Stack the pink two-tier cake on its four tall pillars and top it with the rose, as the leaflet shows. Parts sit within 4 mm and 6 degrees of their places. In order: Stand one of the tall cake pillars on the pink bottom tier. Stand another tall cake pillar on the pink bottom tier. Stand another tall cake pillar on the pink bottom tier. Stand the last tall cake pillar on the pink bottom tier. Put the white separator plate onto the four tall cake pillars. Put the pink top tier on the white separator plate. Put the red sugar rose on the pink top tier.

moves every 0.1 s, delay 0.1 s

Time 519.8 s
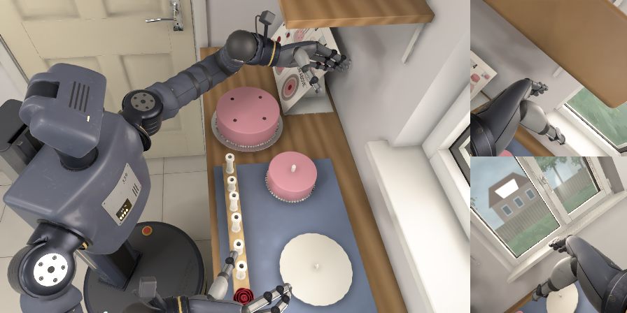C555 R515663300563520575578479440096t515488623i521606624m504606625r487607622l472604602e436726244 L561641408571528436433501426096t515512623i521394624m504394625r487393622l472396602e498688474

hold
B495500500
B482500500
B467500500
B460500500
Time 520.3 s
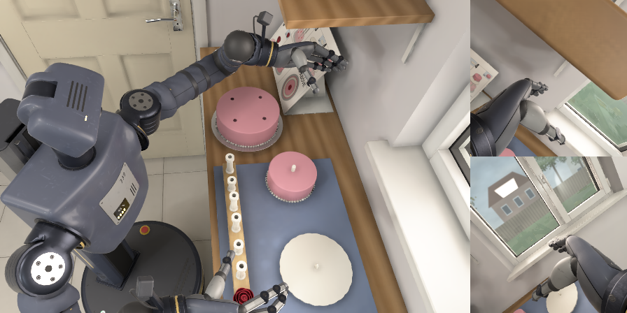C555 R512664301563521575578480440096t515488623i521606624m504606625r487607622l472604602e433726245 L558642409571528436433501426096t515512623i521394624m504394625r487393622l472396602e496688475

B464500500
B477500500
hold
hold
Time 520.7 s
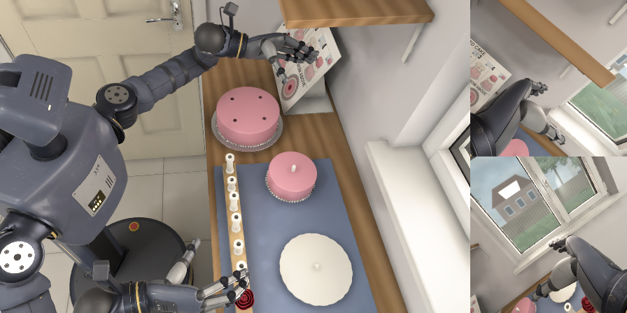C555 R497663306563520575577479440096t515488623i521606624m504606625r487607622l472604602e420726249 L542640415572527436433502426096t515512623i521394624m504394625r487393622l472396602e482688480

hold
hold
hold
hold
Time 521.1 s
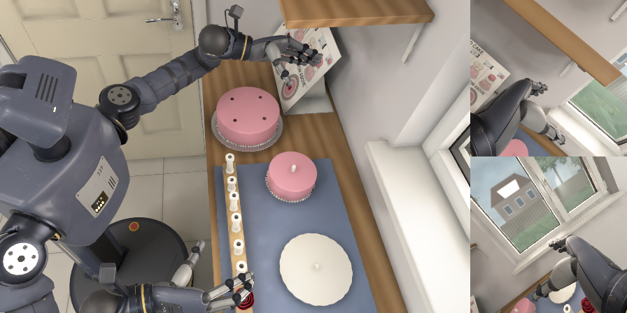C555 R498663306563520575578479440096t515488623i521606624m504606625r487607622l472604602e420726249 L544641414571528436433501426096t515512623i521394624m504394625r487393622l472396602e482688480

hold
hold
hold
hold
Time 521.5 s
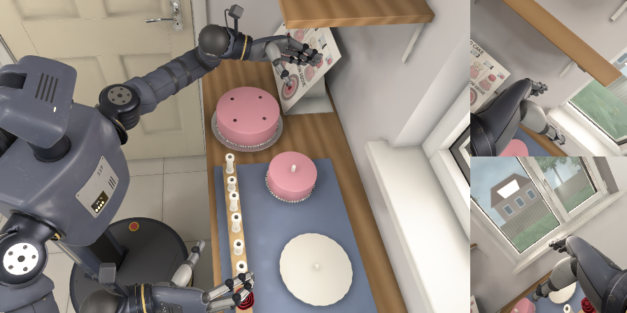C555 R499663305563520575578479440096t515488623i521606624m504606625r487607622l472604602e420726249 L544641414571528436433501426096t515512623i521394624m504394625r487393622l472396602e482688480

L499500500
L499504498503502501500
L497510496507505501500e491497508
L493517494511509502500e483496515
